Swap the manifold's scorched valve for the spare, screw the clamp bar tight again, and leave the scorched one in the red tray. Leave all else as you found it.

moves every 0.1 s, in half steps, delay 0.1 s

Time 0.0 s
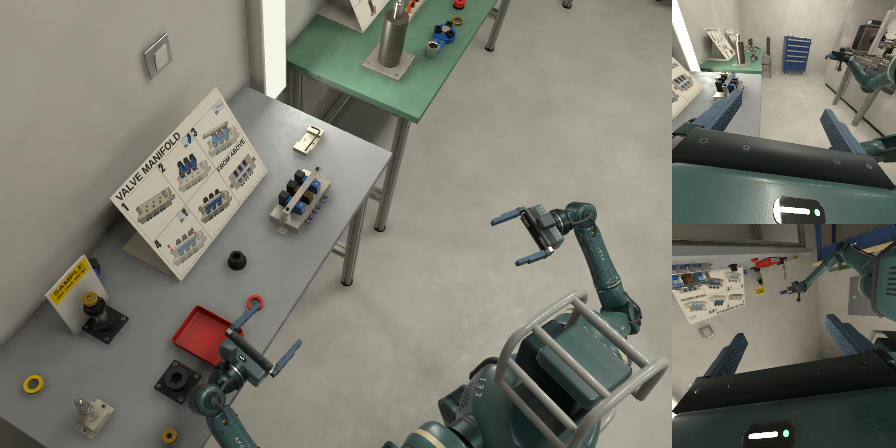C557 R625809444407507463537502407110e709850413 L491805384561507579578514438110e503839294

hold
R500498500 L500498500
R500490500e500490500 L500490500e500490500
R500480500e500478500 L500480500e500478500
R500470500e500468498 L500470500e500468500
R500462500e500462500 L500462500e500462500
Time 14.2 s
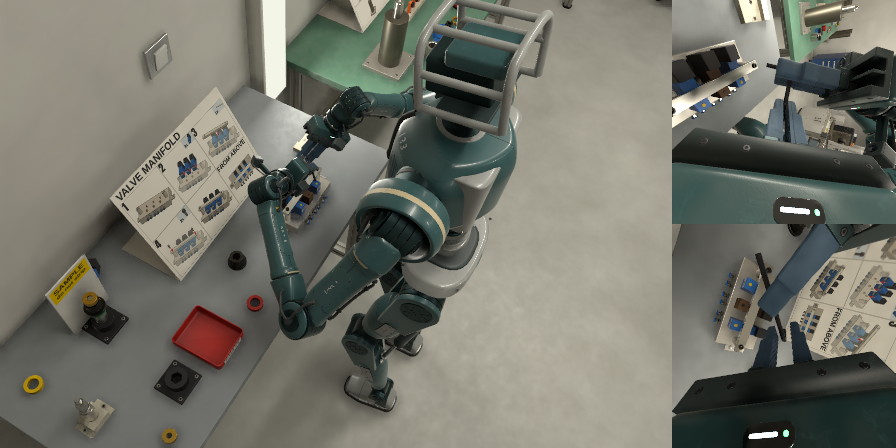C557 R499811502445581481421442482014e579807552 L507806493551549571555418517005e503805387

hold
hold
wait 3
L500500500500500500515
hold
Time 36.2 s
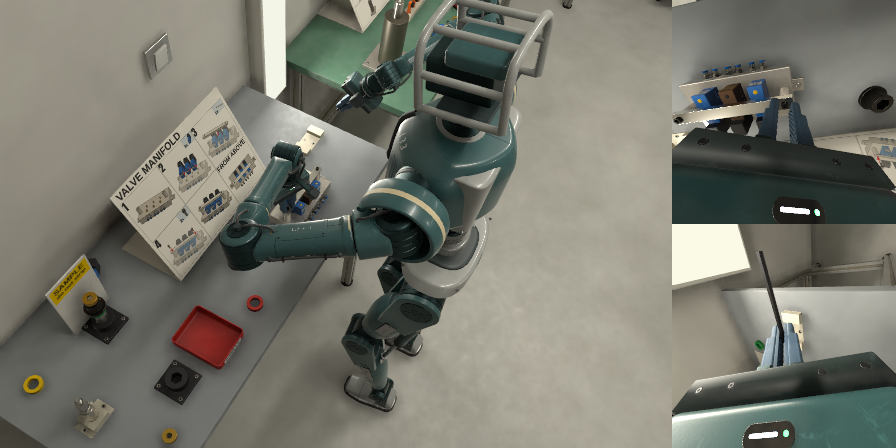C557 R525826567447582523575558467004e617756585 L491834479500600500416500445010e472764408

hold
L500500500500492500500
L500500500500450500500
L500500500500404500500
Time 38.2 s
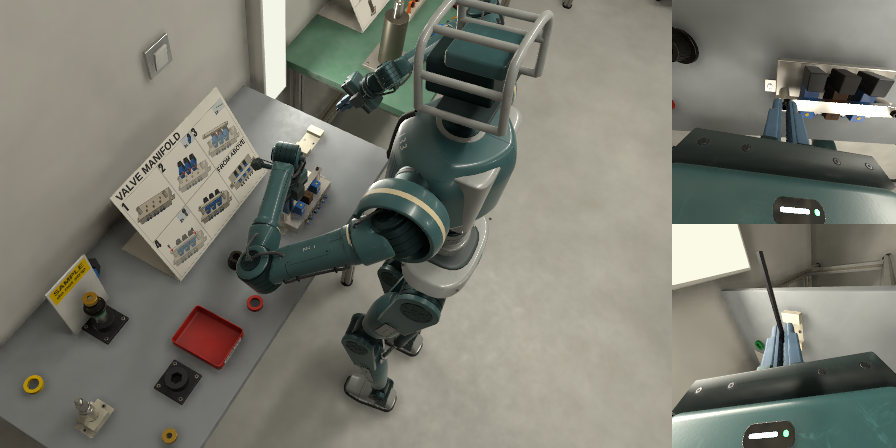C557 R525826567447582523575558467004e617756585 L491834479501600500541500591008e481785405

L500502502500382500500
L500502502498382500500
L500502502498382500500
L500502500500390500500e518524503
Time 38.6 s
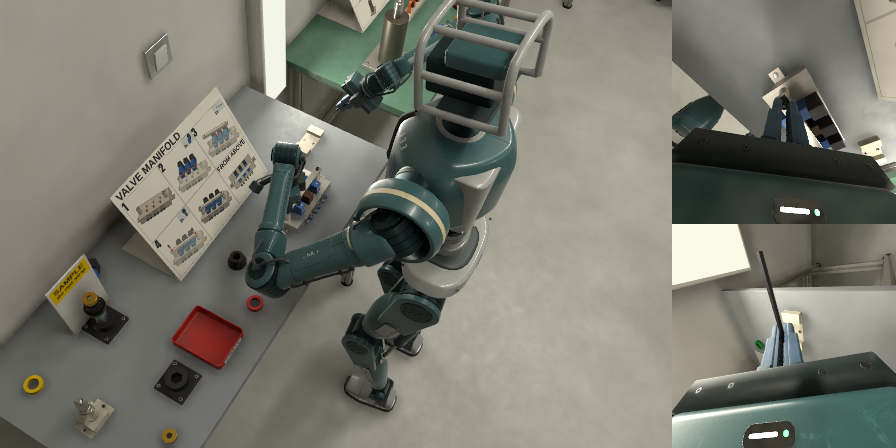C557 R525826567447582523575558467004e617756585 L491834479501600500455500589008e486792405

L500502500500432500500
L500502500500476500500
hold
hold
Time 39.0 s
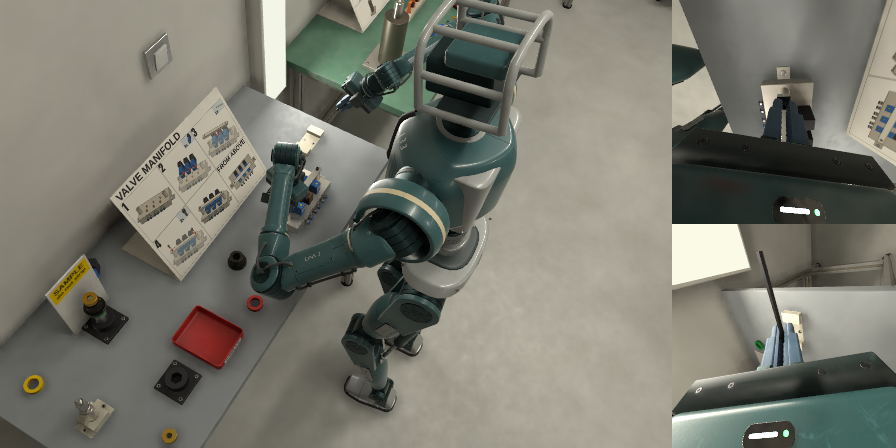C557 R525826567447582523575558467004e617756585 L491834479501600501430500571008e487793405

L500502500500500500515
L500502500500500500509
hold
hold
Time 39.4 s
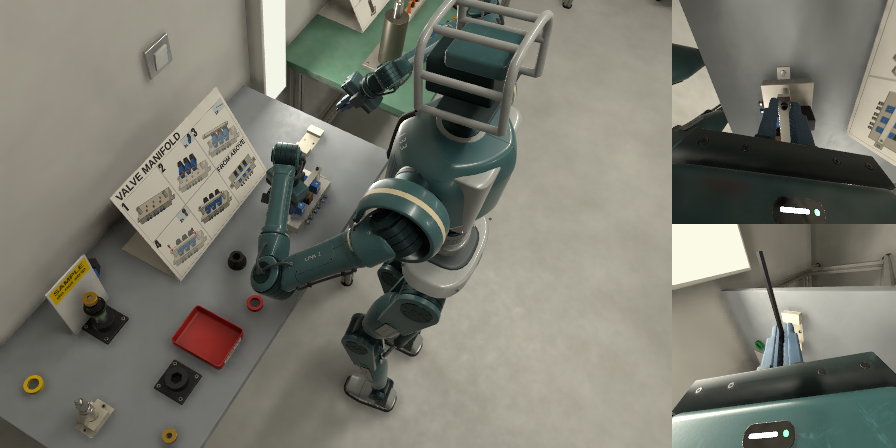C557 R525826567447582523575558467004e617756585 L491834479501600500430500571017e487794405

L500500500500510500500
L500498500500550500500
L500498500500594500500
L500500500500614500500
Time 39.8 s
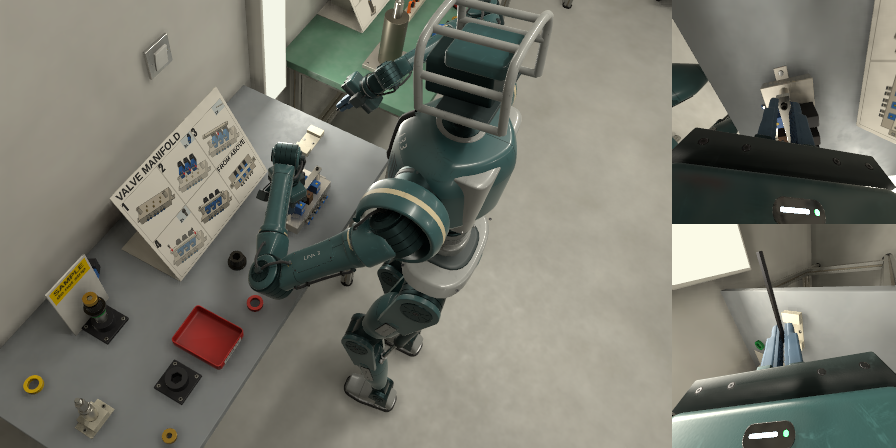C557 R525826567447582523575558467004e617756585 L491834479501600500460500592017e485791405

L500500500502618500500
L498500500502618500500
L500500500500618500500
L500500500500618500500
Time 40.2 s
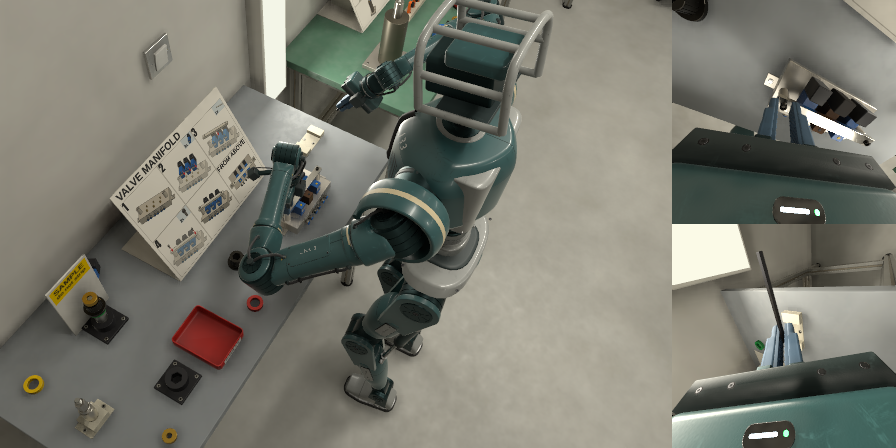C557 R525826567447582523575558467004e617756585 L491834479500600500537500593017e481785405

L500500500502618498500
L500498500502616498500
L500498500500616500500
L500500500500618500500
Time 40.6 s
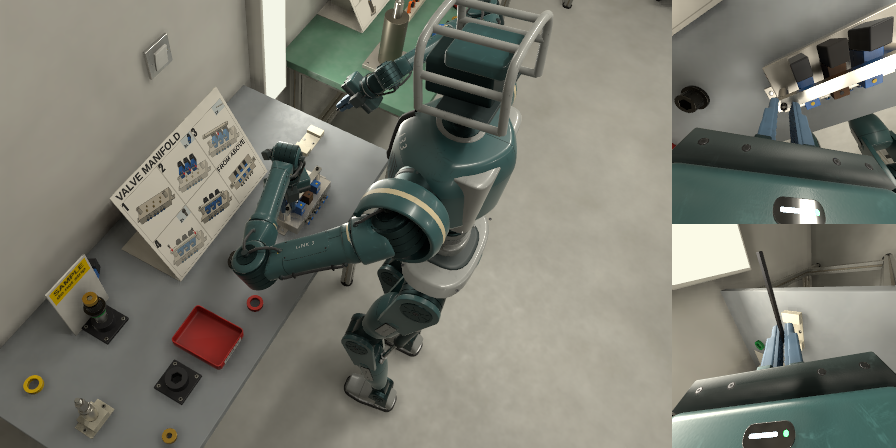C557 R525826567447582523575558467004e617756585 L491834479501600500598499519017e477778405

L500500502502618500500
L500500500502618500500
L500500500500618500500
L500500500500618500500
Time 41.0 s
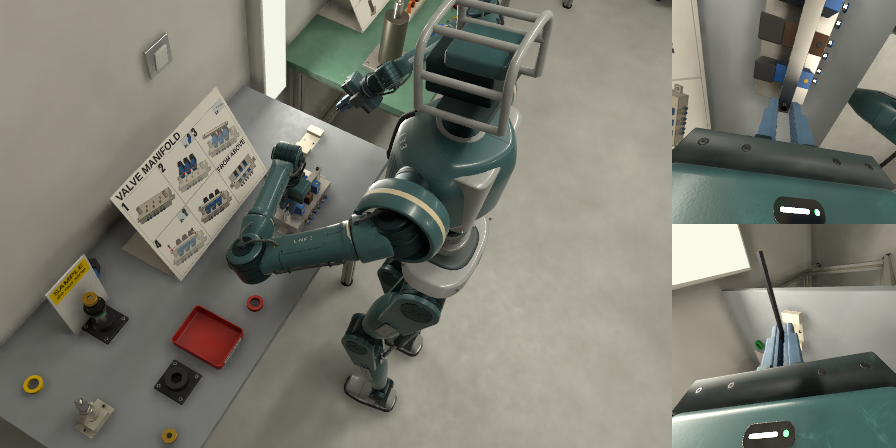C557 R525826567447582523575558467004e617756585 L491834479500600500576500435017e475773406

L500500500500618498500
L500498500500618498500
L500498500502618500500
L500500500502618500500
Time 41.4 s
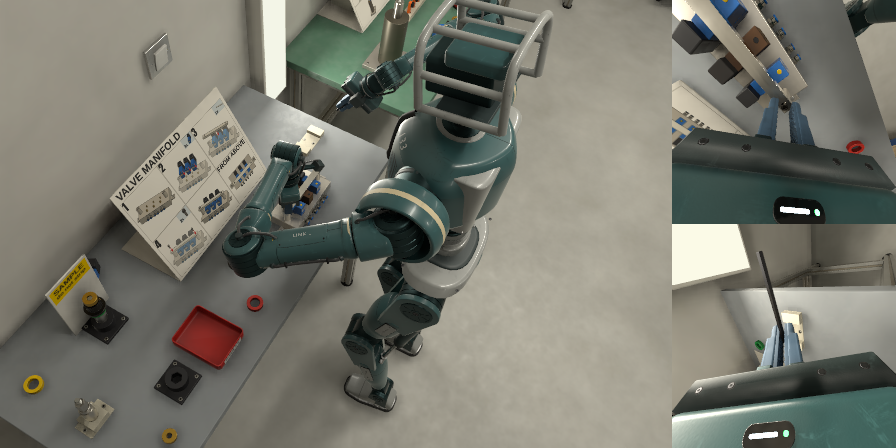C557 R525826567447582523575558467004e617756585 L491834479501600500508500400017e474769407

L500500500500618500500
L500500502500618500500
L500500500500610500483
L500500500500568500500
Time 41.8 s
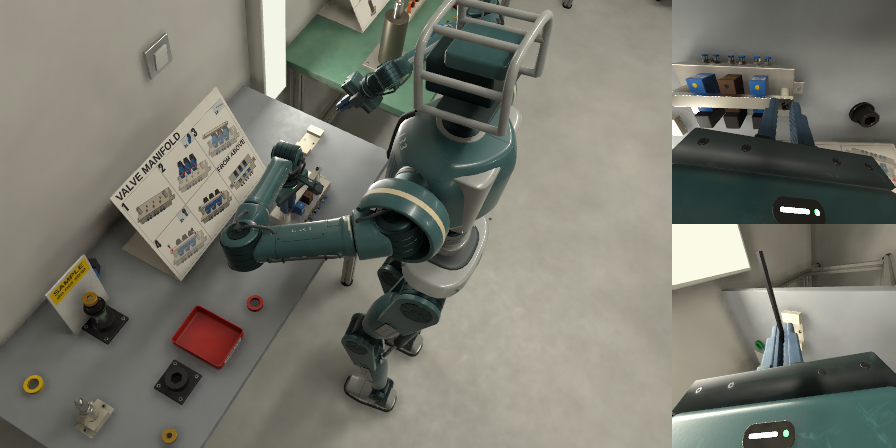C557 R525826567447582523575558467004e617756585 L491834479500600500428500431016e472765408

L500500500500524500500
hold
L500500502500492500500
L500500500500450500500
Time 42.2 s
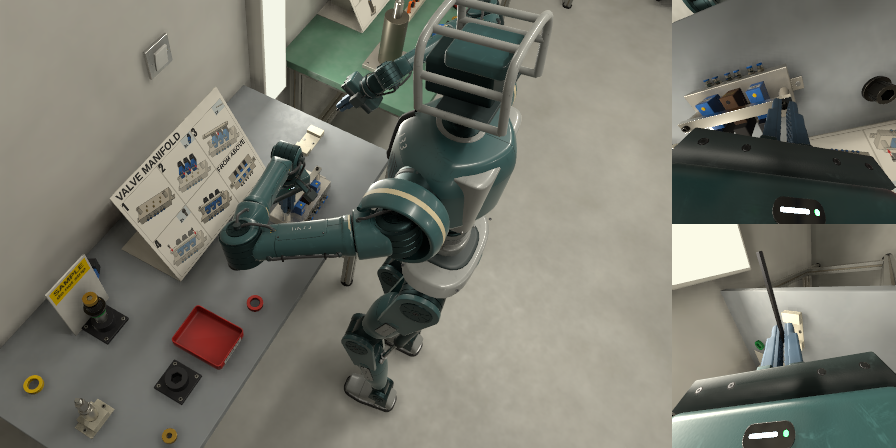C557 R525826567447582523575558467004e617756585 L491834479500600500417500445009e472763408

L500500500500406500500
L502500502500386500500
L502500502500382500500
L502500502500382500500
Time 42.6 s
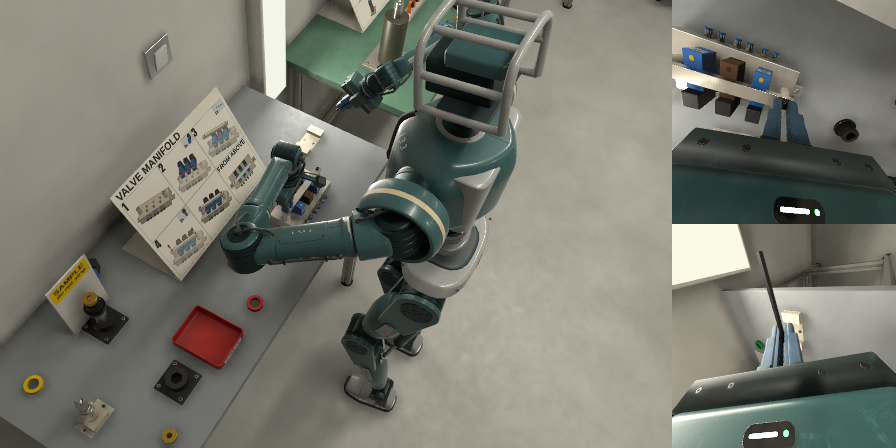C557 R525826566447582523575558467004e617756585 L491834479500600500481500402009e473767407

L502500502500382500500
L502500502500382500500
L502500502500382500500
L502500502502382500500
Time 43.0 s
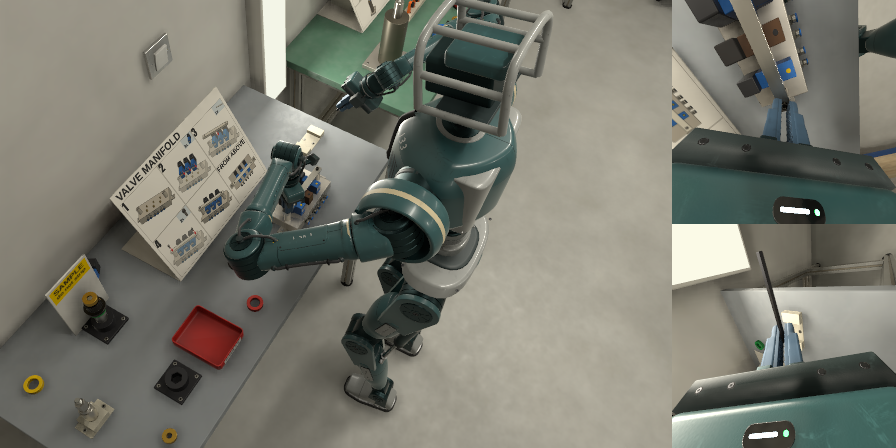C557 R525826567447582523575558467004e617756585 L491834479500600499565499424009e475772406

L502500502502382500500
L502500504500382500500
L500500504500382500500
L500500504500382500500
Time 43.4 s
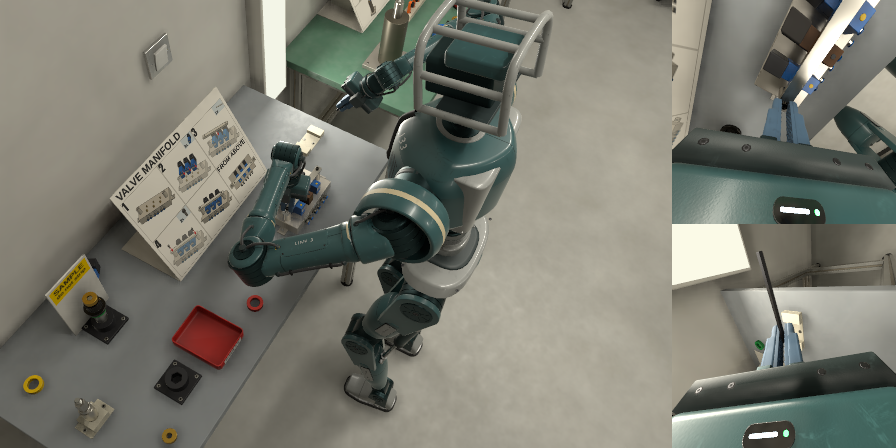C557 R525826567447582523575558467004e617756585 L491834479501600500600499503009e477777405

L500500504500382500500
L500500504500382502500
L500500502500382502500
L500500502500382502500
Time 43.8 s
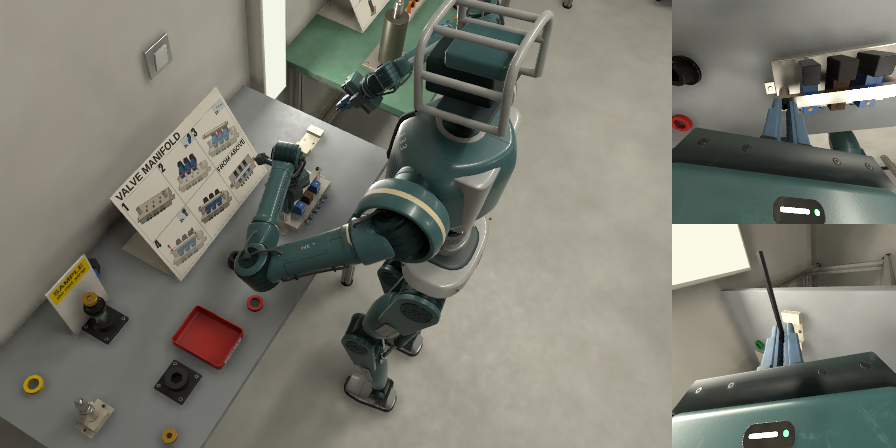C557 R525826567447582523575558467004e617756585 L491834479501600500569500572009e479782405

L500500502500382500500e514522499
L500502502500382500500
L500502502500382500500
L500502500500382502500
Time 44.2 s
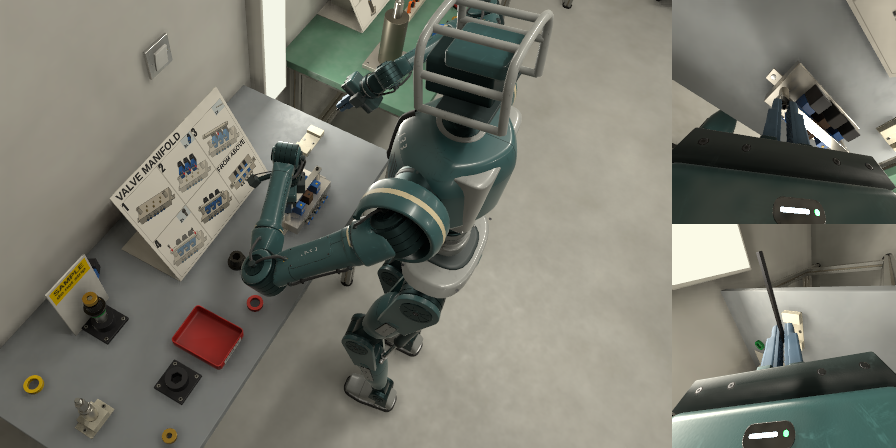C557 R525826567447582523575558467004e617755585 L491833479501600500476500597009e484789405

L500502500498390500500
L500502500498432500500
L500502500500476500500
hold
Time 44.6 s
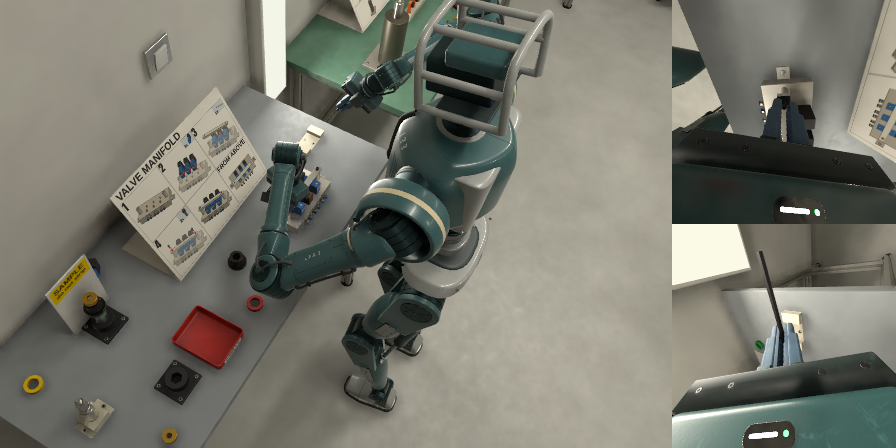C557 R525826567447582523575558467004e617755585 L491833479500600500430500572009e487793405

hold
L500502500500500500515
L500502500500500500508
hold
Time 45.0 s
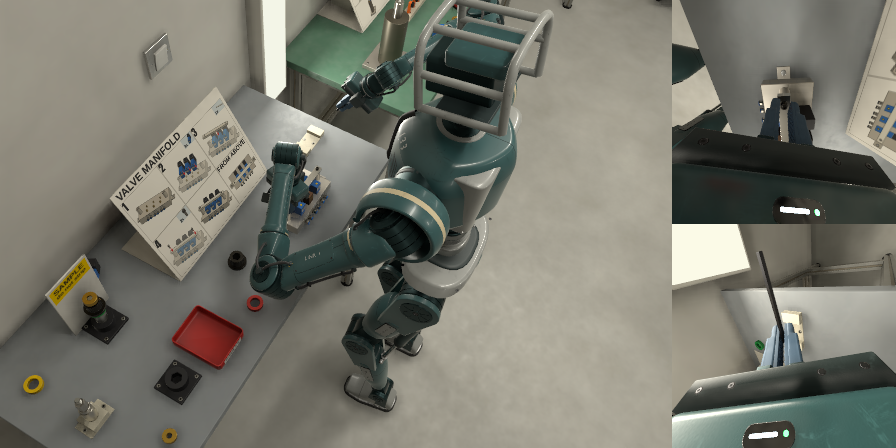C557 R525826567447582523575558467004e617755585 L491834479501600500430500571017e487793405

hold
L500500500500510500500
L500500500500550500500
L500498500500594500500
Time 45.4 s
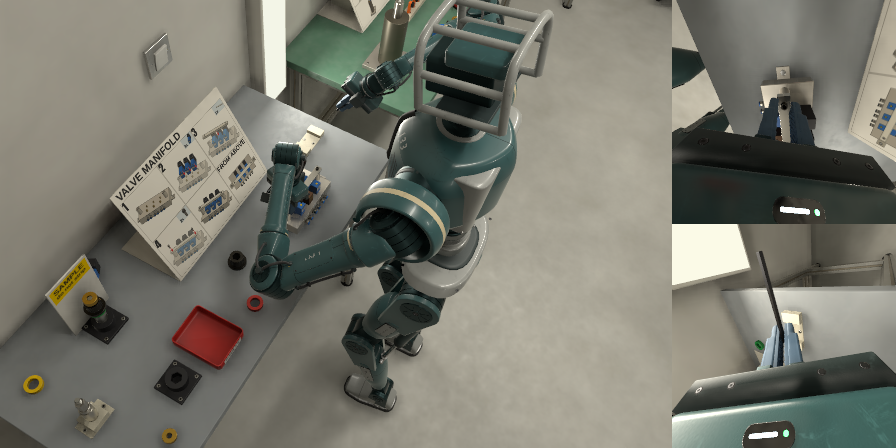C557 R525826567447582523575558467004e617755585 L491834479501600500442500582017e486792405

L498498500500614500500
L498500500500618500500
L500500500502618498500
L500498500502618498500
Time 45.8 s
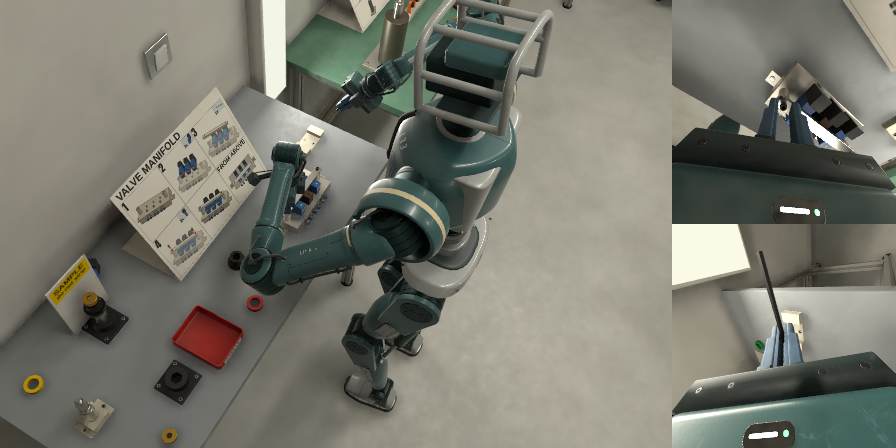C557 R525826567447582523575558467004e617755585 L491834479501600500526500597017e481785405

L500498500502618500500
L500500500500618500500
L500500500500618500500
L500500500502616500500
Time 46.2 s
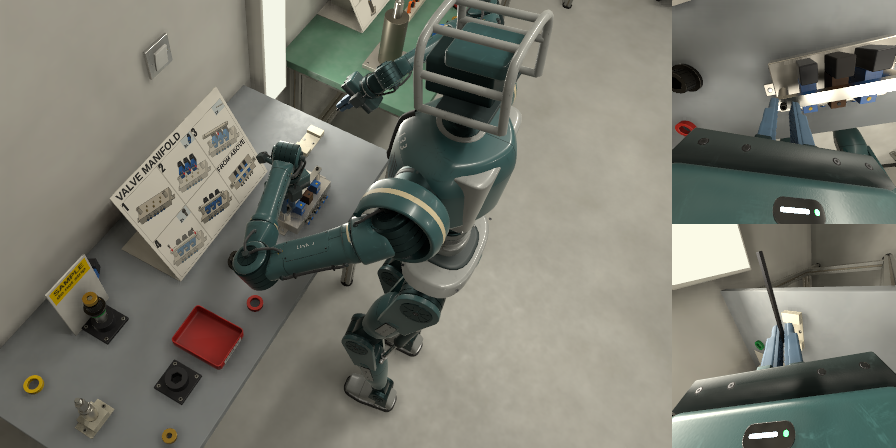C557 R525826567447582523575558467004e617755585 L491834479500600500592500540017e478779405

L500500500502616498500
L500500500500618500500
L500500500500618500500
L500498502502618500500
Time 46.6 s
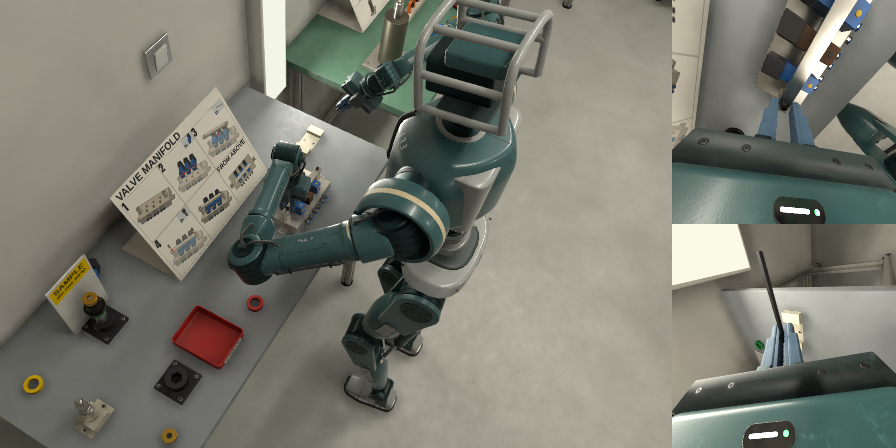C557 R525826567447582523575558467004e617755585 L491834479500600500593500464017e476775405

L500498500502618498500
L500500500500618500500
L500500500500618500500
L500500500500618500500
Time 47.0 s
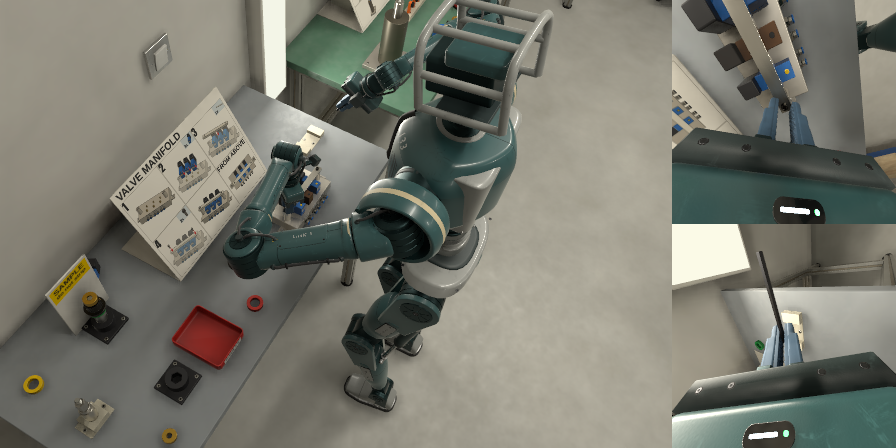C557 R525826567447582523575558467004e617755585 L491834479500600500530500405017e474770406

L500500500500618500500
L500500500500618500500
L500500502502618498500
L500500500500610498483
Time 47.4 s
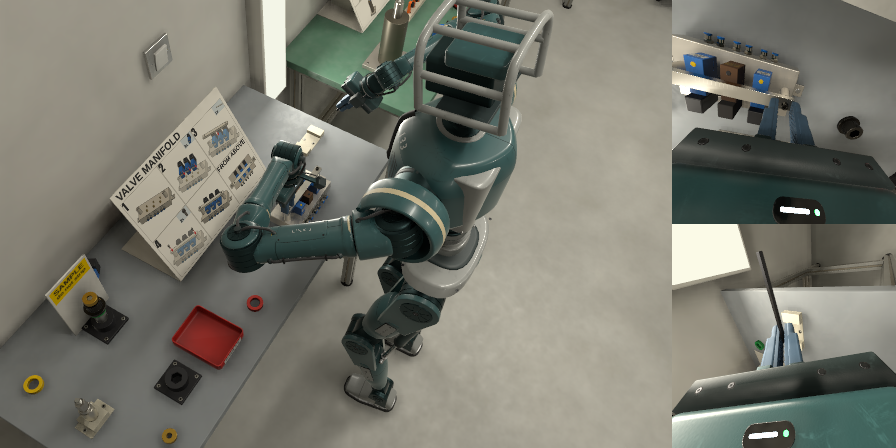C557 R525826567447582523575558467004e617755585 L491834479500600500445500417017e473765407

L500500500500568500500
L500500500500524500500
hold
L500500502500492500500
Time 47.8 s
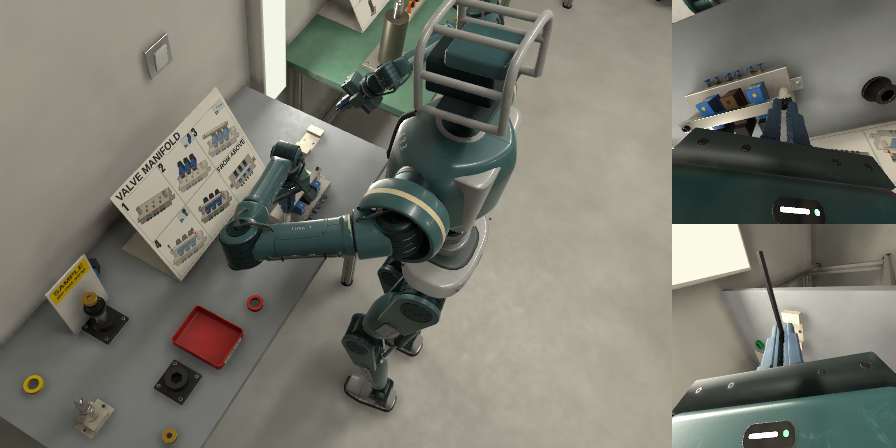C557 R525826567447582523575558467004e617755585 L491834479501600500415501447009e472763408

L500500502500450500500
L500498502500406500500
L500500502500384500500
L502500502500380502500
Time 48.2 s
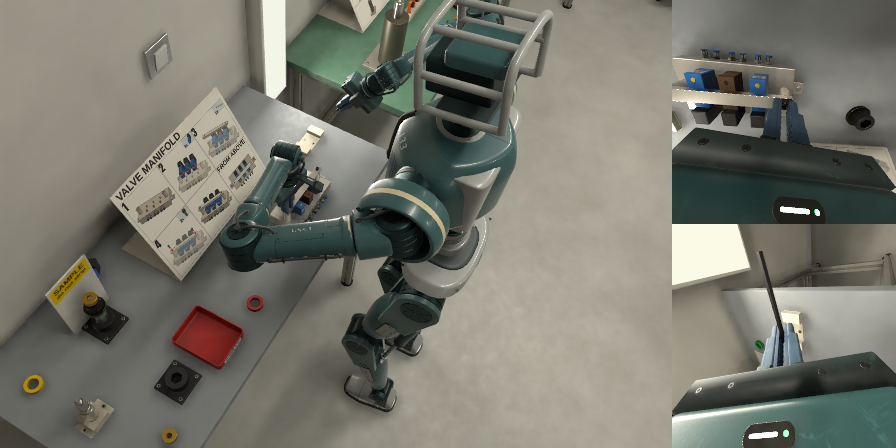C557 R525826567447582523575558467004e617755585 L491834479501600500449500414009e472765408

L502500502500382502500
L502500502500382500500
L502500502502380500500
L502500502502380500500
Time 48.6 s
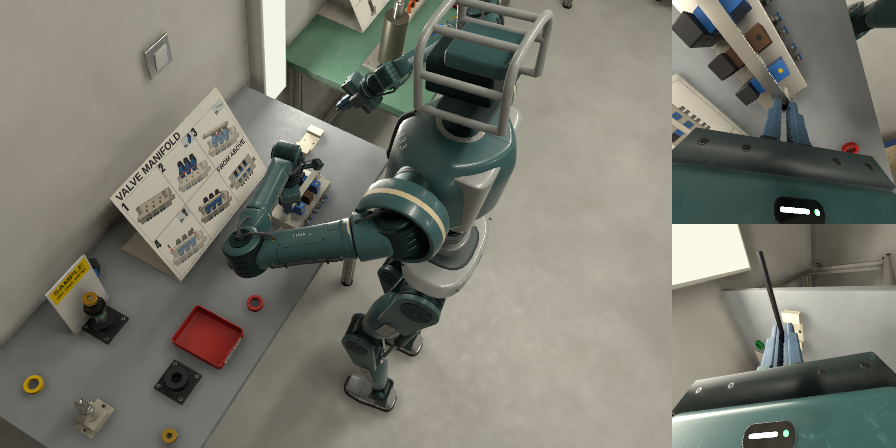C557 R525826567447582523575558467004e617755585 L491834479500600499535499406009e474769407

L502500502500382500500
L502500502500382500500
L502500502500380500500
L500500502500380500500
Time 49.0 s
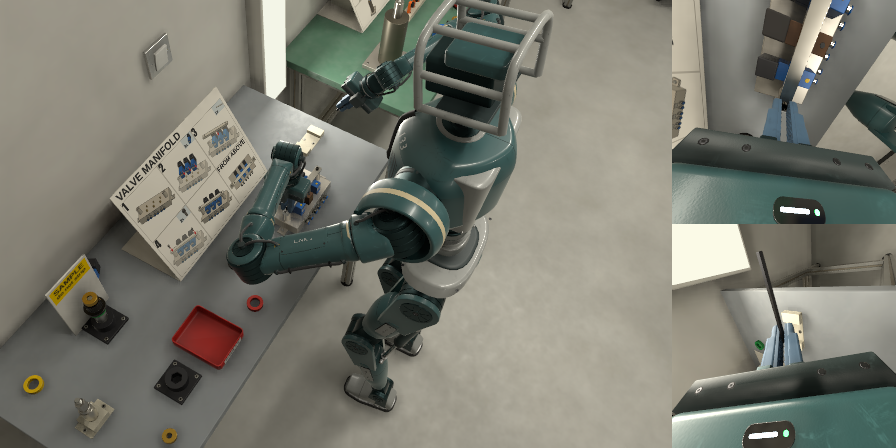C557 R525826567447582523575558467004e617755585 L491834479500600500595500469009e476774406

L500500502500382500500
L500500502500382500500
L500500502500380502500
L500500502500380502500
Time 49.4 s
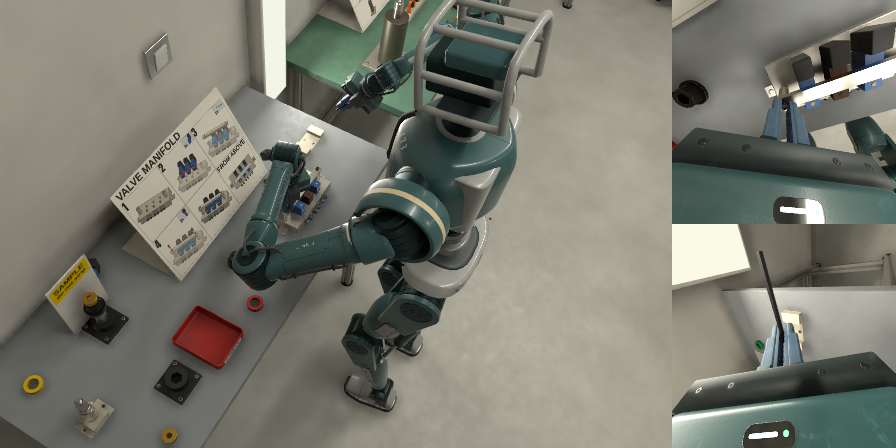C557 R525826567447582523575558467004e617755585 L491833479501600500584499555009e478780405

L500500502500382500500e512522499
L500500502500382500500
L500500502500382500500
L500500502500380500500
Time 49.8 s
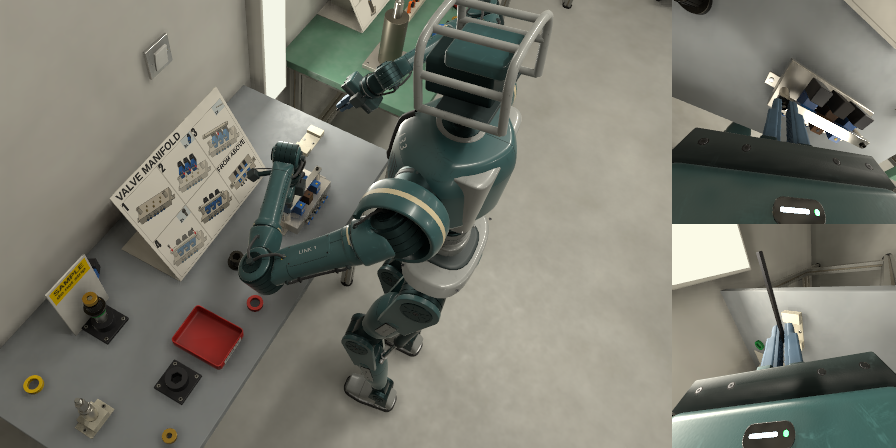C557 R525826567447582523575558467004e617756585 L491833479501600500510500600009e481785405

L500500500498380500500
L500500500498390500500
L500500500498432500500
L500500500500476500500
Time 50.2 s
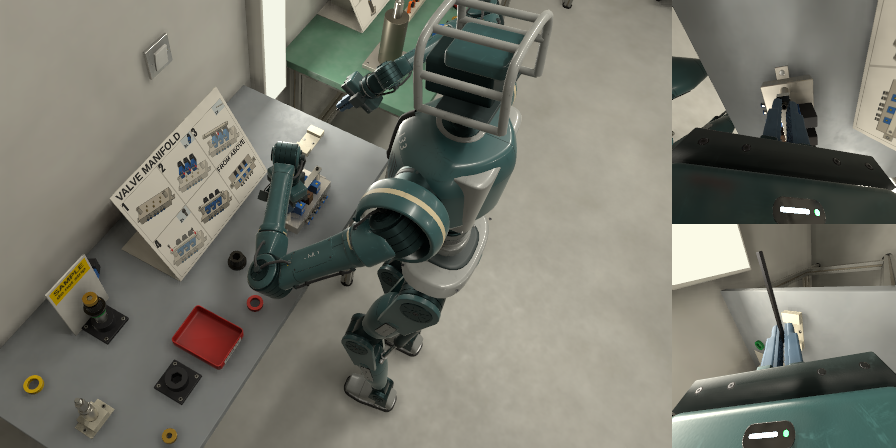C557 R525826567447582523575558467004e617756585 L491833479501600500431501572008e486792405

hold
hold
L500502500500500500514
L500502500500500500509
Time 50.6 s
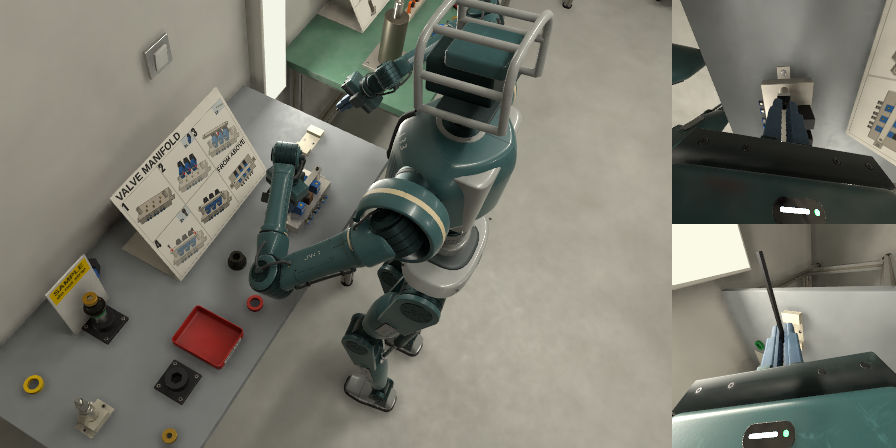C557 R525826567447582523575558467004e617756585 L491833479501600500430500571009e486793405

hold
L500500500
L500500500500510500500
L500498500500550500500
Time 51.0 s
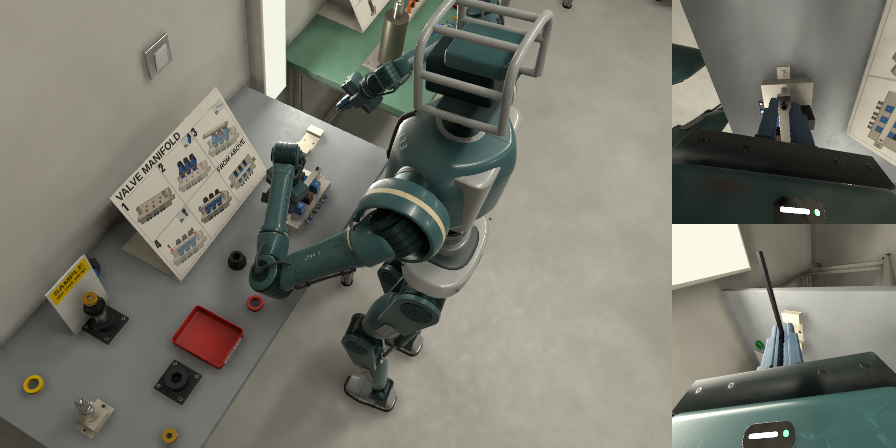C557 R525826567447582523575558467004e617756585 L491833479501600500432500573017e486792405

L500500500500594500500
L500500500502614500500
L500500500502618500500
L500498500502618500500
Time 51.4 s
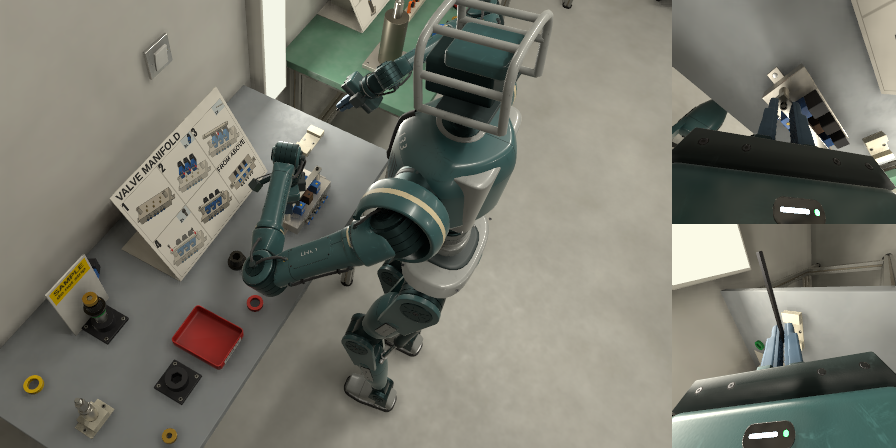C557 R525826567447582523575558467004e617756585 L491833479501600500493500600017e483788405

L500498500500618500500
L500500500500618500500
L498500500502618500500
L498500500502618498500
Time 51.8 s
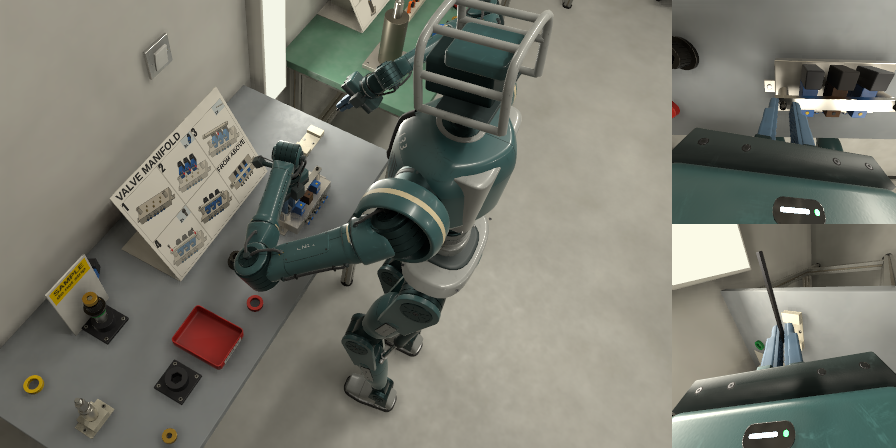C557 R525826567447582523575558467004e617756585 L491833479500600500573500568017e479782405

L500500500500618498500
L500500500500618500500
L500498502502618500500
L500498500502618500500
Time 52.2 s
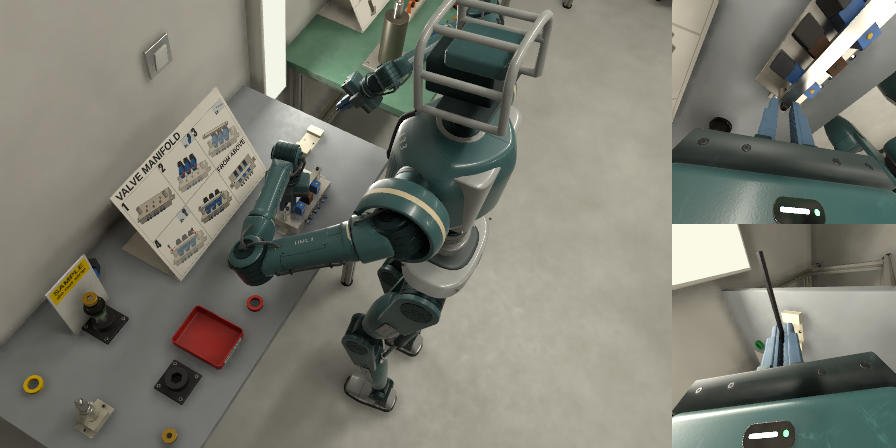C557 R525826567447582523575558467004e617756585 L491833479501600500597499474017e476775406

L500500500500616500500
L500500500500618500500
L500500500502618500500
L500500500502618498500
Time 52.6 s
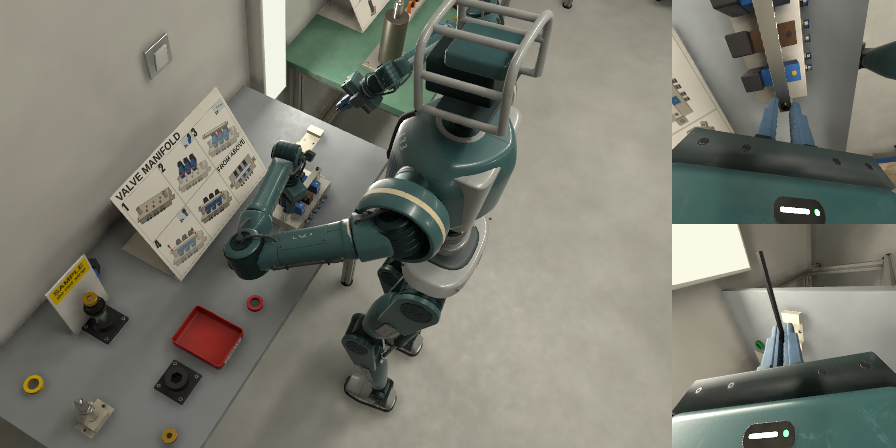C557 R525826567447582523575558467004e617756585 L491833479500600500551500414017e474771406

L500500500500618500500
L500500500500618500500
L502500500500618500500
L500498502500618500500
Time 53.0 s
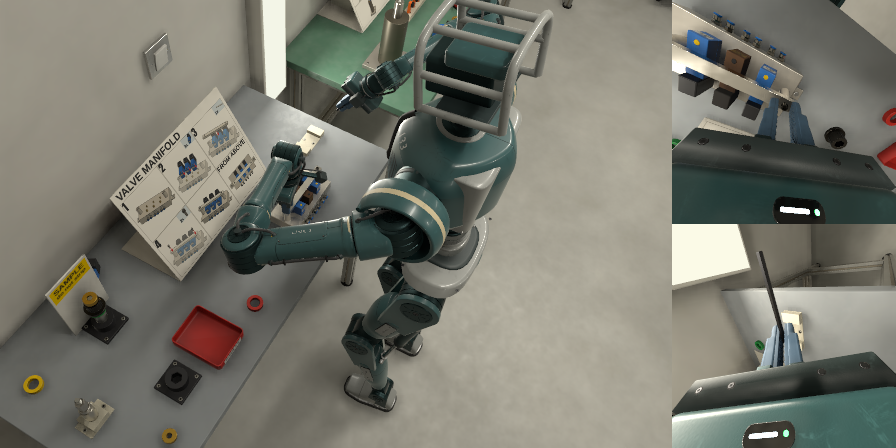C557 R525826567447582523575558467004e617756585 L491833479501600500454501411017e473765407

L500500500500610500483
L500500500500568500500
L500500500500524500500
hold
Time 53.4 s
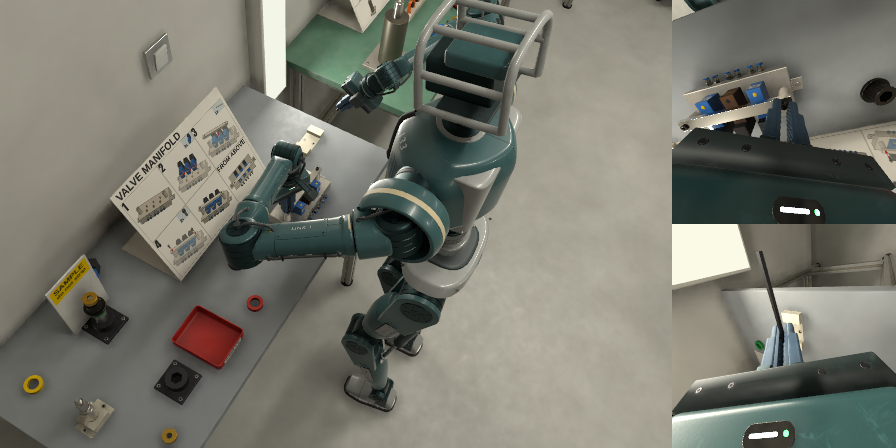C557 R525826567447582523575558467004e617756585 L491834479500600500416500446009e472763408

L500498502500492500500
L500498502500450500500
L502498502500404500500
L502498502500384500500
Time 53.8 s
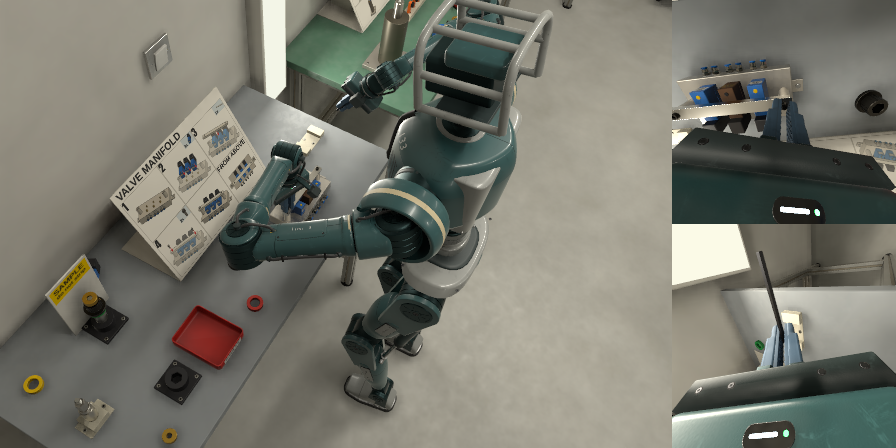C557 R525826567447582523575558467004e617756585 L491833479500600499440500420009e472765408

L502500502502382500500
L502500502502382500500
L502500502500380500500
L502500502500380500500
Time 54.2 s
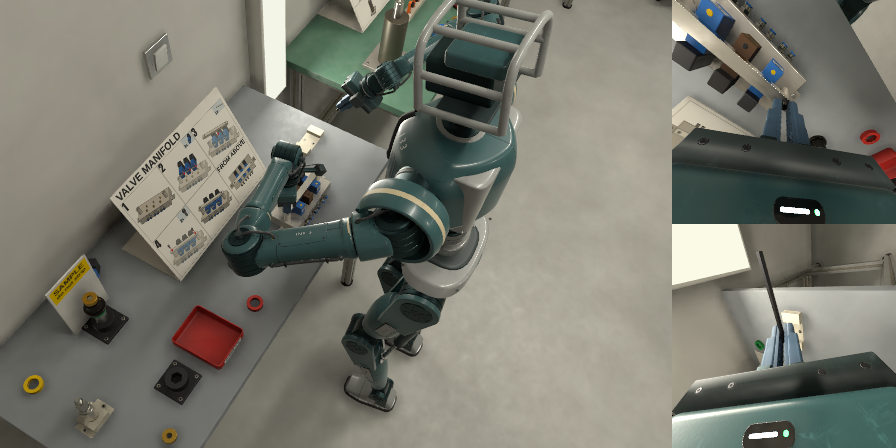C557 R525826567447582523575558467004e617756585 L491833479500600500513500401009e473768407

L502500502500380500500
L502500502500380500500
L502500502500382500500
L502500502502382500500
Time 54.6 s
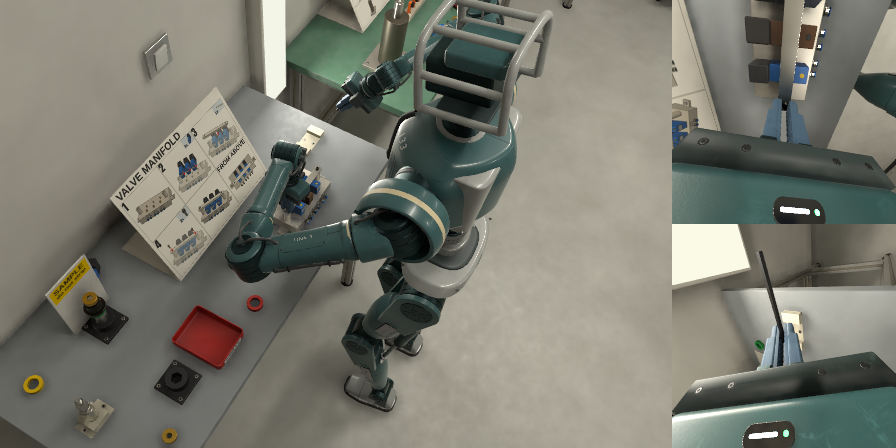C557 R525826567447582523575558467004e617756585 L491833479501600499591499458009e476774406

L502500502502380500500e508518496
L502500502500380500500
L500500502500380500500
L500500502500380500500
